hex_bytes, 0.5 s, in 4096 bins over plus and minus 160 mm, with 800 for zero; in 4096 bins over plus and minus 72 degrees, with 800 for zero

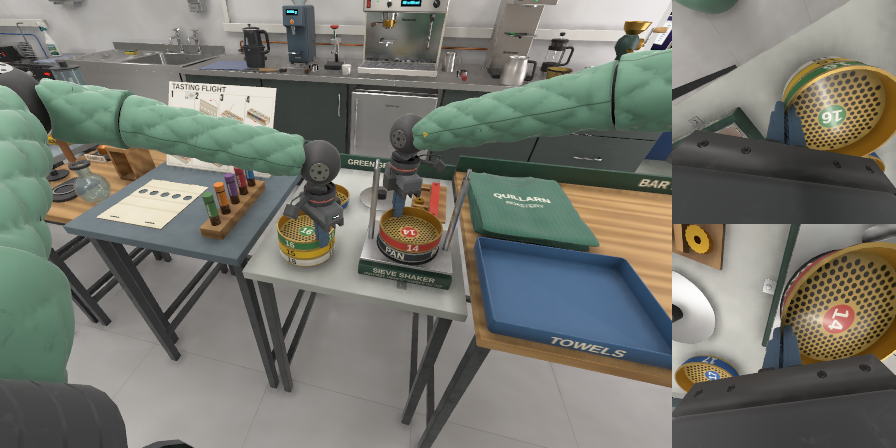R 162 453 635, -1 100 -2, 28 -2 -96, 2. L -34 472 539, 0 100 0, -59 0 81, 3. Camera 553, 0 61 79, 100 0 0

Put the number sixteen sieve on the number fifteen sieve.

7FE8037D5800800800B0C8038067F1800800800FFF
